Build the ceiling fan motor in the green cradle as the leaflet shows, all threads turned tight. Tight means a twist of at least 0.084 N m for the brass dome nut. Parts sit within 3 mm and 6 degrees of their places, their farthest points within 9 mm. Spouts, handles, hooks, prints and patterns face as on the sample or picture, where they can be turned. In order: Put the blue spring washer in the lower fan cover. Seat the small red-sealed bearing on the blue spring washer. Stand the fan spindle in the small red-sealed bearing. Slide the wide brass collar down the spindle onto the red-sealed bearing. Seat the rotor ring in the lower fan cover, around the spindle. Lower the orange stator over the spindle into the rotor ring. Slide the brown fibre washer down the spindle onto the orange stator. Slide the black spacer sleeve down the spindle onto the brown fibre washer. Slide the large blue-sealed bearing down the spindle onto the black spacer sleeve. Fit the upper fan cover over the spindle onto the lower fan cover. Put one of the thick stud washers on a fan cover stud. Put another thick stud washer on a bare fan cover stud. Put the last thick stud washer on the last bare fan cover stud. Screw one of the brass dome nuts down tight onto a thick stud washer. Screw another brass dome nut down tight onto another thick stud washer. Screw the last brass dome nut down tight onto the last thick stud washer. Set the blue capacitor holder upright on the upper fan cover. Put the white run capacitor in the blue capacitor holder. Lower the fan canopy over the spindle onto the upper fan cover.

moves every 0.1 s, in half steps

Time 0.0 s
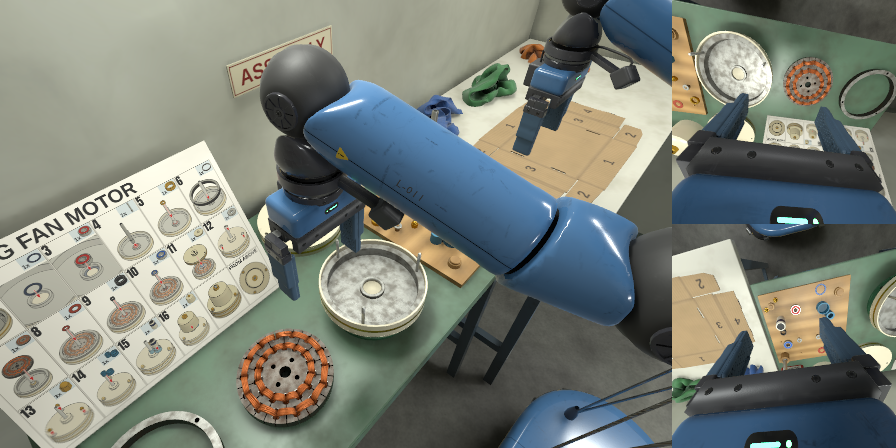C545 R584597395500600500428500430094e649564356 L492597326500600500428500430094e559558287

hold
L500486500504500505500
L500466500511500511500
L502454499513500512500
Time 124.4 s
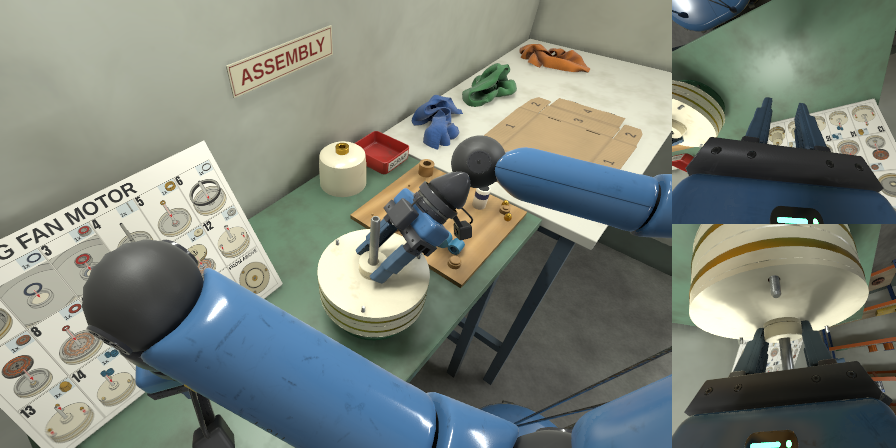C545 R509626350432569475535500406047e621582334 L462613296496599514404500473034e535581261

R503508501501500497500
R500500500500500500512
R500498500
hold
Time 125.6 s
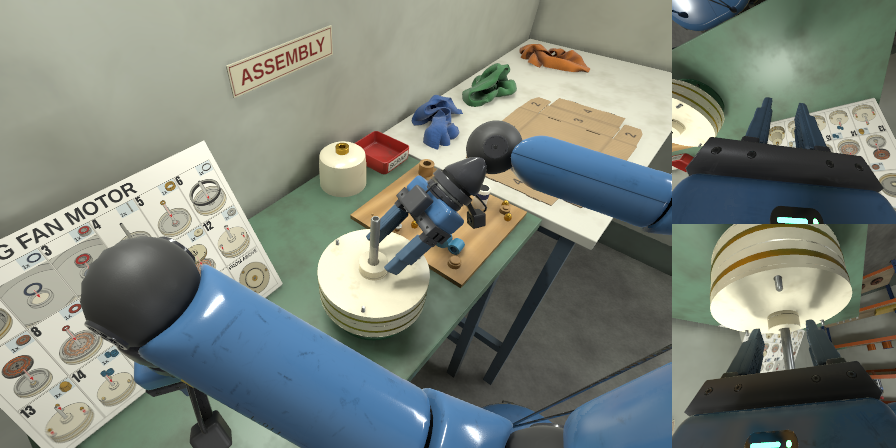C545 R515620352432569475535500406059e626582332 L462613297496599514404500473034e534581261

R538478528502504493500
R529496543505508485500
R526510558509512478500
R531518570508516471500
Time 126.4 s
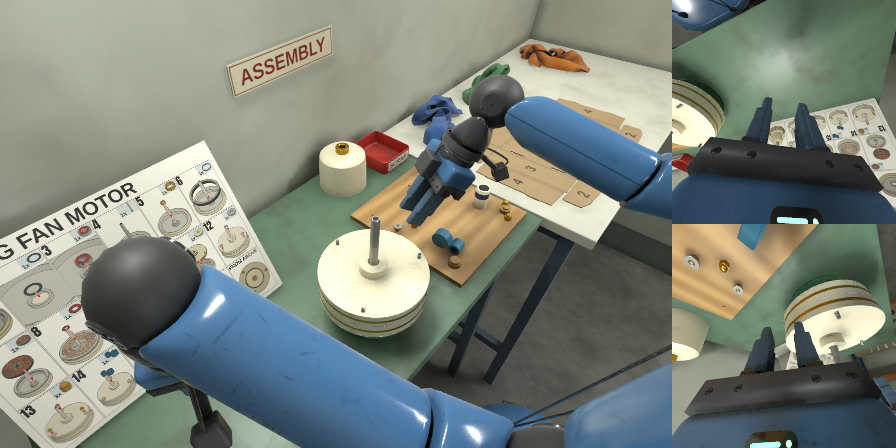C545 R529624378456590492517500401029e619582336 L462613297496599514404500473034e535581261

R526532574505518468500
R524536570505518468500
R524538568503518467500
R523538566501516468500
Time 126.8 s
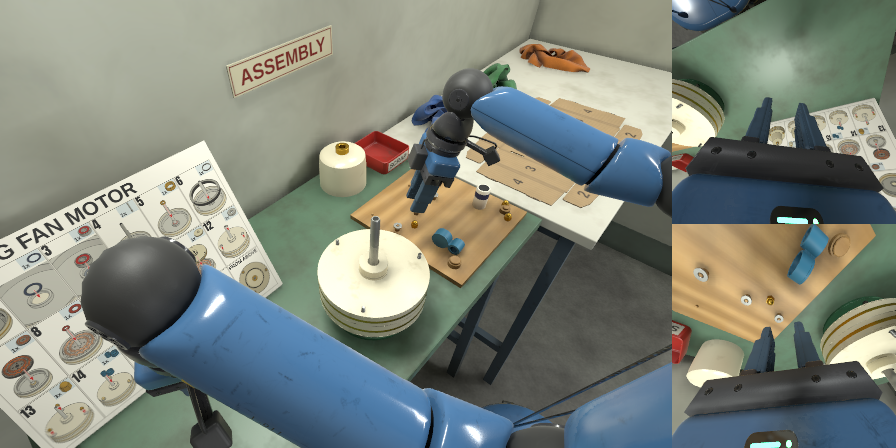C545 R535632394479598499503500400029e609580344 L462613297496599514404500473034e535581261

R521540562501516470500
R522540558500514472500
R515534539499510481500
R507526519500504489500
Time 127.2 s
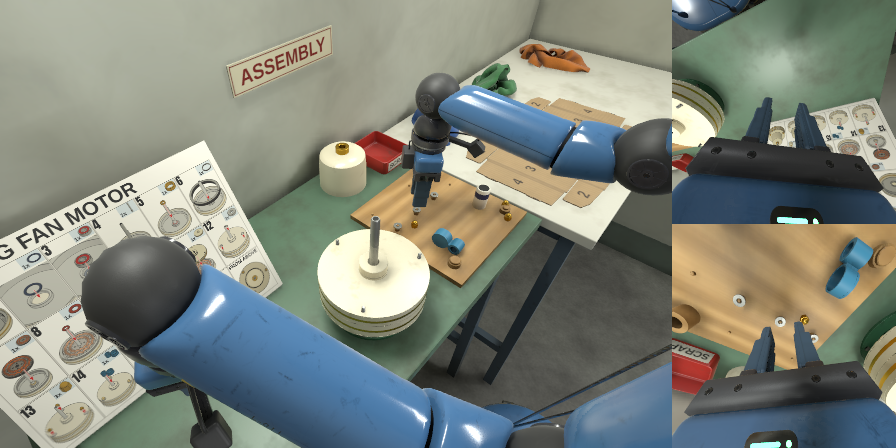C545 R539640406498600499493499400029e600577353 L462613297496599514404500473034e535581261

R502514506
R500504500
hold
hold
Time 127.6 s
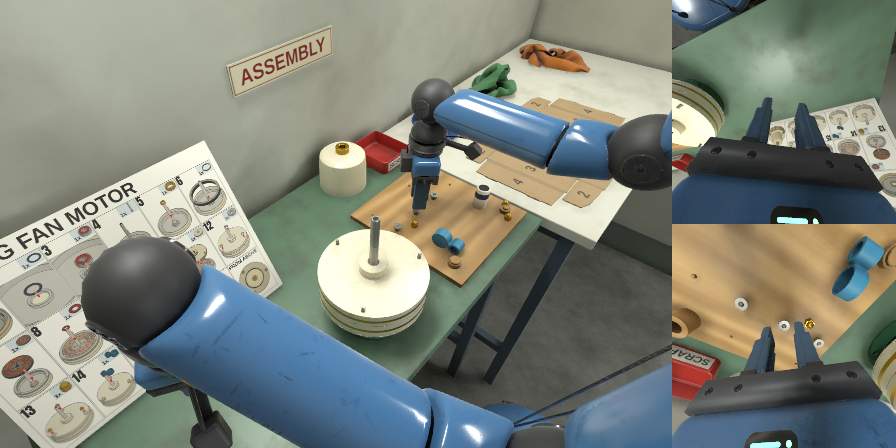C545 R540642407500600500493500400029e599576354 L462613297496599514404500473034e535581261

hold
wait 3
R500500500
hold
hold
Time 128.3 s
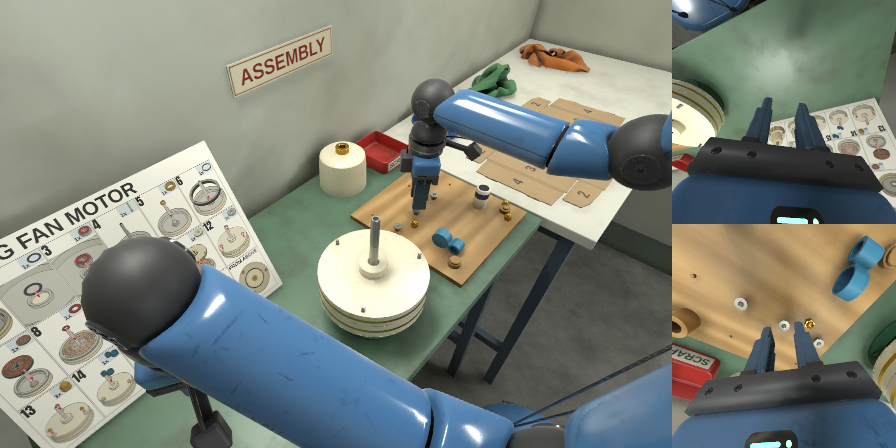C545 R539642407500600500493500400029e599576354 L462613297496599514404500473034e535581261

R500516500
R500530500
R500528500
R500520500
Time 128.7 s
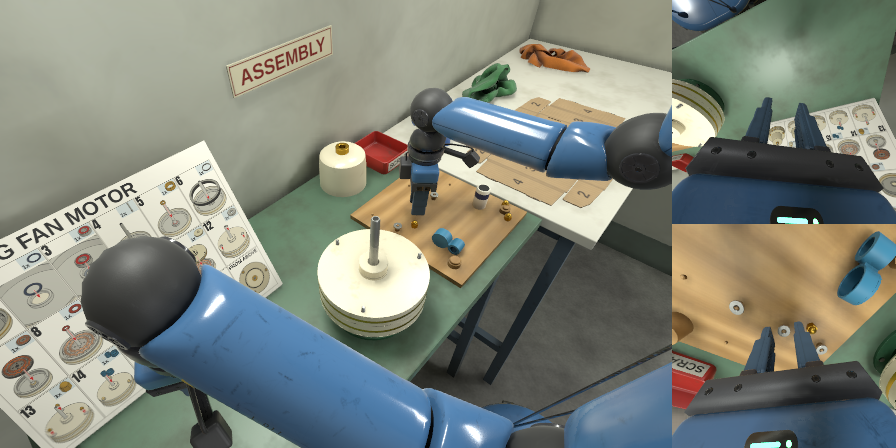C545 R539647407500600500493500400029e599576355 L462613297496599514404500473034e535581261

R500510500
hold
hold
R502500499500500500470
hold
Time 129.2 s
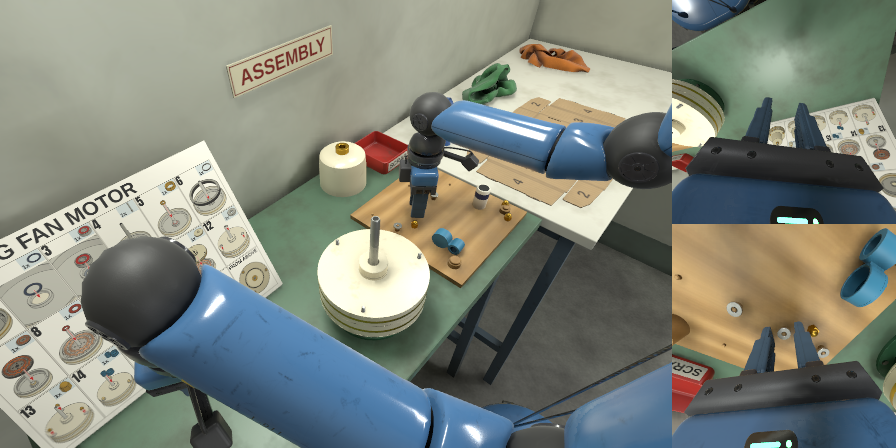C545 R539649407500600500493500400029e598576355 L462613297496599514404500473034e535581261

R500500500
hold
hold
hold
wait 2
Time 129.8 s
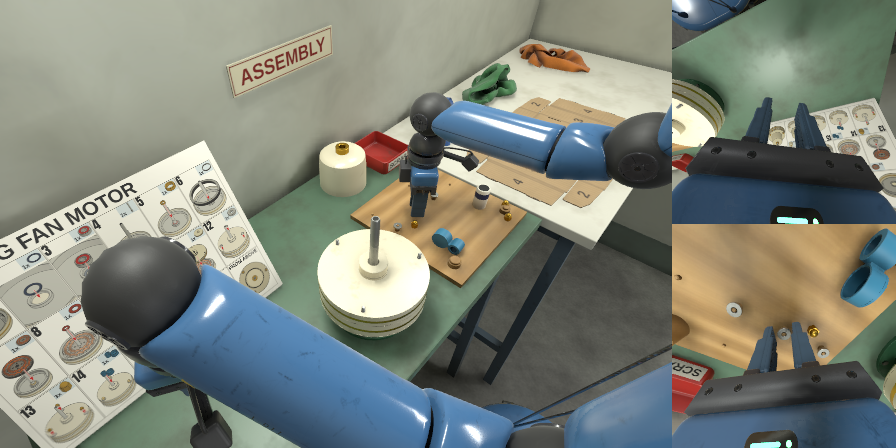C545 R539649407500600500493500400017e598576355 L462613297496599514404500473034e535581261

hold
hold
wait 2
R499484498
R493468494
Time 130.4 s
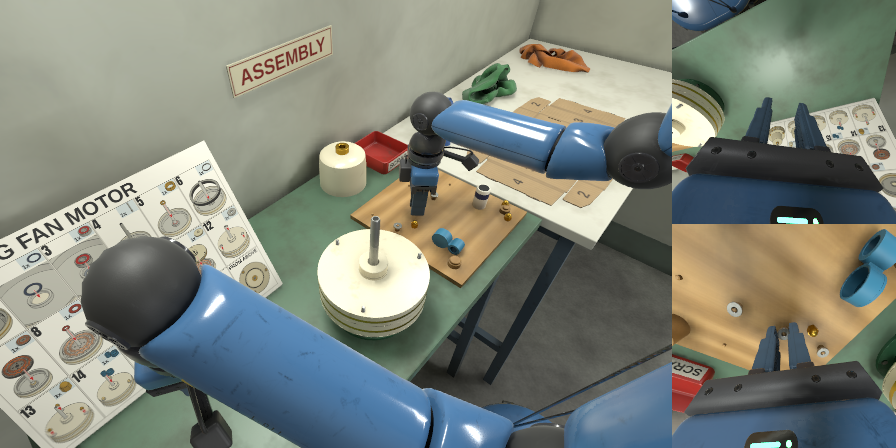C545 R539647407500600500493500400016e599576355 L462613297496599514404500473034e535581261

R478460476
R461456459
R445452446
R436450437
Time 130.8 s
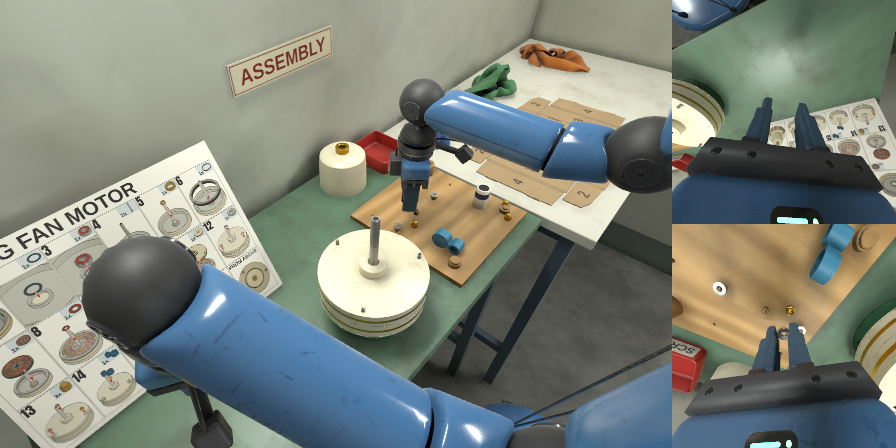C545 R533639401500600500493500400016e596576352 L462613297496599514404500473034e535581261

R432452434
R430454432
R430456434
R430458434
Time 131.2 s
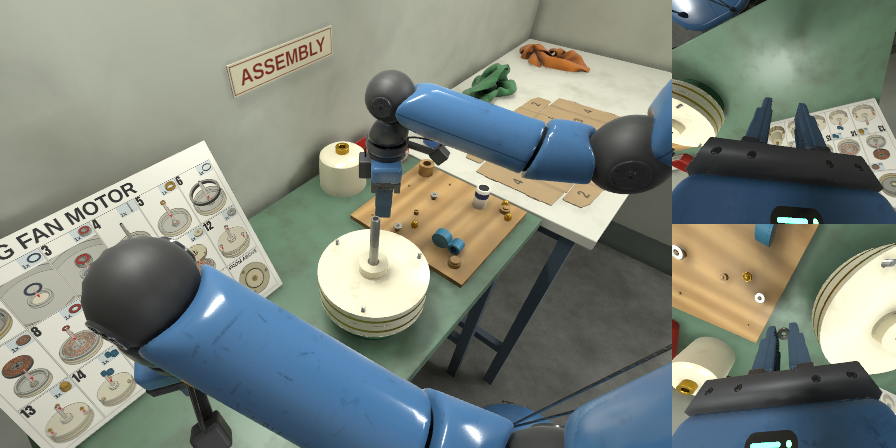C545 R516627384500600500493500400016e588573350 L462613297496599514404500473034e535581261

R430460432
R428462433
R434468439
R447476450
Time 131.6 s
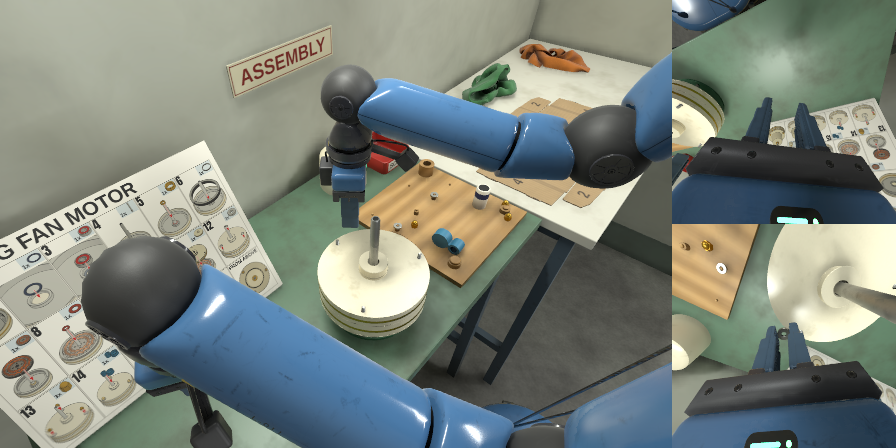C545 R501619370500600500493500400016e577568347 L462613297496599514404500473034e535581261

R467494470
R486508486
R497510497
hold
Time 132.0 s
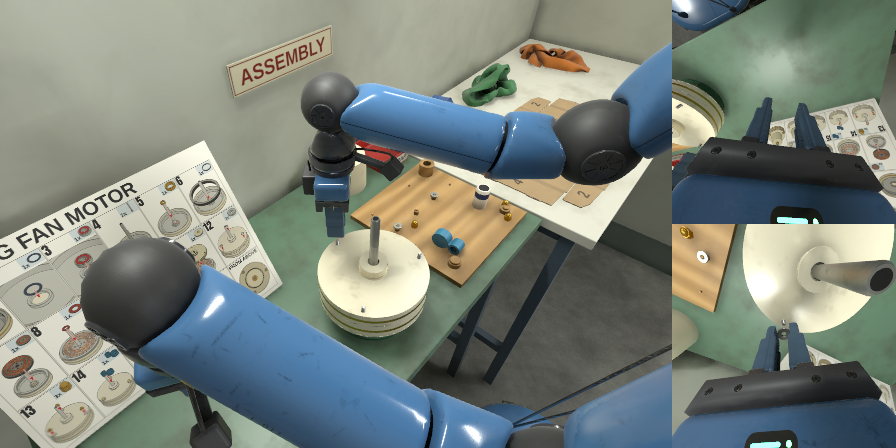C545 R496620365500600500493500400016e573566346 L462613297496599514404500473034e535581261

hold
hold
hold
R501518497
